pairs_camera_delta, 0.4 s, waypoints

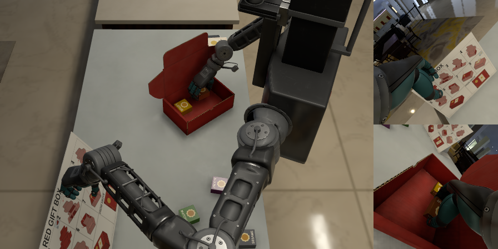R 66 -133 1891, -8 57 82, -78 48 -41, 53, tips 16 11 124, 21 80 125, 4 78 125, -13 77 121. L -289 189 1235, 6 65 75, 96 17 -23, 35, tips 15 -22 124, 21 -71 125, 4 -72 125, -12 -73 122. Base. Camera 1416, 1 -64 -77

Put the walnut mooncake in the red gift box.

R: position x=+0 y=+16 z=+18 rotation rx=+0.2 ry=+0.0 rz=+0.0 grip=-15 thumb thumb_x=+0 thumb_y=+16 thumb_z=-2 index index_x=+0 index_y=-8 index_z=-1 middle middle_x=+0 middle_y=-5 middle_z=-1 ring ring_x=+0 ring_y=-2 ring_z=+0 | L: position x=+0 y=+0 z=+0 grip=-1 thumb thumb_x=+0 thumb_y=+0 thumb_z=+0 index index_x=+0 index_y=-1 index_z=+0 | base forward=+0 left=+0 turn_left=+0.0
